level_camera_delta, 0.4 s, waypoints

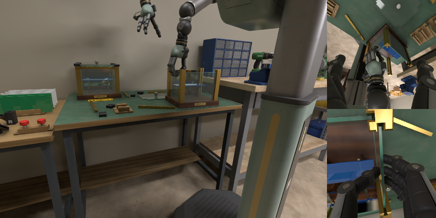R 71 71 921, -13 99 -4, -92 -14 -37, 1, tips 0 -10 144, 23 8 147, 0 8 146, -23 7 147. L -66 -144 1020, 27 95 -12, 47 -2 88, 126, tips 0 76 145, 23 -102 129, 0 -74 147, -23 -101 131. Base. Camera 1027, 1 29 96, 100 -3 0

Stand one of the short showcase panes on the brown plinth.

R500499501500500500508t500495500i500506500m500506500r500506500 L500500500t500500500i500500500m500500500r500498498 B500500500
